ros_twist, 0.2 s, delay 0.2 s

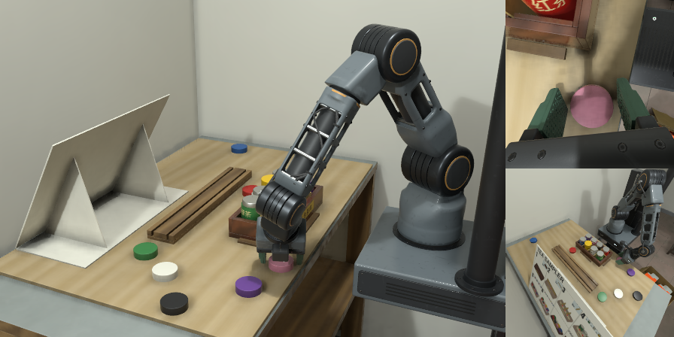R 321 242 834, 18 -50 -85, -94 -34 0, 63. Base. Camera -54 1205 1444, 39 -84 -38, -91 -41 0

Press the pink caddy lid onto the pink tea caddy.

twist: {linear: {x: 0.000, y: 0.000, z: -0.002}, angular: {x: 0.00, y: 0.00, z: 0.00}}
gripper: {position: 0.041}
cmd_vel: {linear: {x: 0.000, y: 0.000}, angular: {z: 0.00}}
